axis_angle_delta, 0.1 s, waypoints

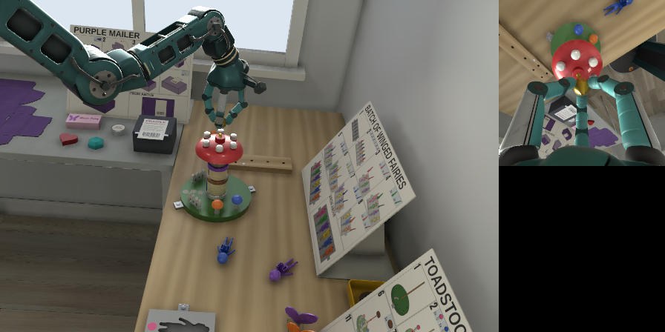R 598 -89 255, -8 3 -100, -90 43 9, 22, tips 0 -19 152, 17 10 152, -16 9 152. Base. Camera -110 -695 785, 66 47 -58, 63 -77 10

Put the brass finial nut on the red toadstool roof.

position: 0.4 0.1 -1.6; rotation: 0.08 -0.93 0.35 0.5; gripper: 0.8; thumb: 0.0 1.4 -0.7; index: -1.8 -1.2 -1.0; middle: 1.8 -1.0 -1.0
base: 0.0 0.0 0.0
